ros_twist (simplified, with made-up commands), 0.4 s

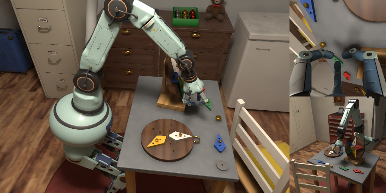R 487 -14 100, 34 -2 -94, -61 75 -24, 23, tips 0 -20 132, 17 10 132, -17 9 132. Base. Camera 289 -855 828, -6 77 -64, 100 7 0

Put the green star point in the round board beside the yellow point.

twist: {linear: {x: 0.111, y: 0.205, z: -0.033}, angular: {x: -0.22, y: 0.14, z: 0.97}}
gripper: {position: 0.023}
thumb: {thumb_x: 0.000, thumb_y: 0.000, thumb_z: 0.000}
index: {index_x: 0.000, index_y: 0.000, index_z: 0.000}
middle: {middle_x: 0.000, middle_y: 0.000, middle_z: 0.000}
cmd_vel: {linear: {x: 0.000, y: 0.000}, angular: {z: 0.000}}
